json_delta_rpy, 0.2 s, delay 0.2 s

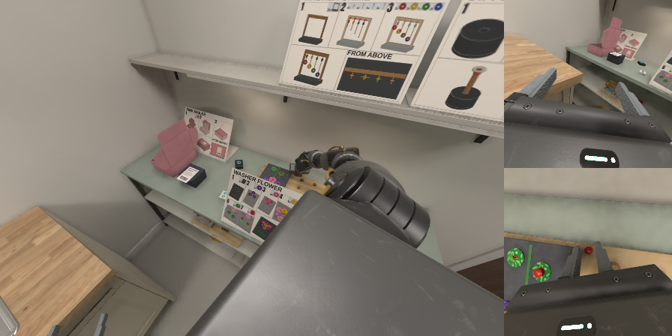R 391 -805 39, 29 -44 -85, -83 -55 0, 26. L 489 256 162, 82 -58 -7, -58 -81 -5, 110. Base. Head -48 45. Camera 104 -61 824, 47 -53 -71, -74 -67 0

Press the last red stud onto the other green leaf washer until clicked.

{"right": {"position": {"x": -0.5, "y": -0.4, "z": -1.1}}}
